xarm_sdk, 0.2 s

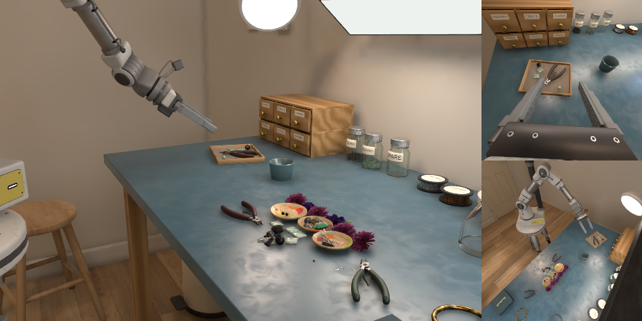R 318 568 101, 70 39 -60, 49 -87 0, 70. Camera 746 -500 329, -29 92 -27, 95 30 -1
arm.set_servo_cartesian([317.8, 568.4, 100.9, -179.8, -53.5, 29.2])
arm.set_gripper_position(744)

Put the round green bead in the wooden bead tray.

arm.set_servo_cartesian([305.1, 561.8, 114.1, -179.9, -53.4, 29.2])
